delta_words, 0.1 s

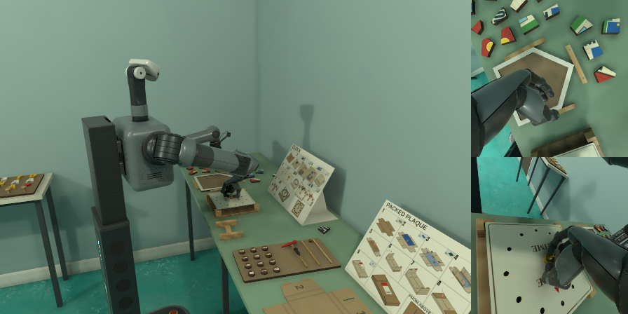R -36 787 1680, -1 100 -5, -87 2 49, 8, tips 17 29 107, 25 62 108, 6 44 70, -13 41 62. L -74 721 1949, 42 70 -58, 28 -70 -65, 29, tips 17 -24 124, 26 -69 125, 6 -70 125, -15 -70 121. Base. Camera 830, -1 32 95, 100 2 0

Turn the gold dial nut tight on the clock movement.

R left 1 away 1 cw 1 close 8t501506499i500495499m500500497r500500498 L left 1 away 1 close 1t500500500i500499500m500500500r500500500 B500500500
